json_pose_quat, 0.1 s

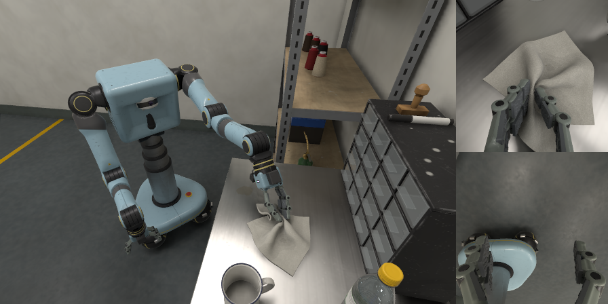R 488 -241 568, -15 0 -99, 0 -100 0, 104. L 871 127 894, 70 -11 -71, -15 -99 0, 8. Camera 1153 -232 1482, -66 42 -62, 56 83 -3
{"right": {"position": [0.488, -0.241, 0.568], "rotation": [0.001, -0.997, 0.000, 0.073], "gripper": 0.104}, "left": {"position": [0.871, 0.127, 0.894], "rotation": [0.030, 0.921, -0.069, 0.382], "gripper": 0.008}}

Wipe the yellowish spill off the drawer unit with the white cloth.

{"left": {"position": [0.868, 0.112, 0.890], "rotation": [0.030, 0.923, -0.079, 0.377], "gripper": 0.004}}
